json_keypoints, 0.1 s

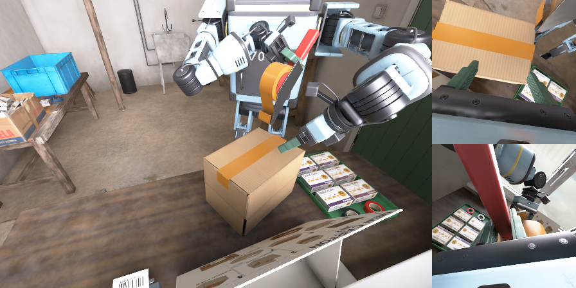R 340 125 410, 68 68 -26, 64 -38 66, 22. L 543 144 266, -33 -52 -79, -85 53 0, 93. Base. Camera 1029 84 586, -76 -26 -59, -31 95 -2
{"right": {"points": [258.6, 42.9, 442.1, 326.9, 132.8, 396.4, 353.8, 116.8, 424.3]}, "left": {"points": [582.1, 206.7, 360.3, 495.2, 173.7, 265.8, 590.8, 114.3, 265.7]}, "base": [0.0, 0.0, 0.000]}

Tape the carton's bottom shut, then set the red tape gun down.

{"right": {"points": [299.5, 14.6, 452.2, 380.0, 88.5, 401.5, 392.0, 83.6, 417.4]}, "left": {"points": [582.6, 206.0, 359.7, 495.6, 173.1, 265.3, 591.1, 113.7, 265.1]}, "base": [0.1, -0.1, 0.000]}
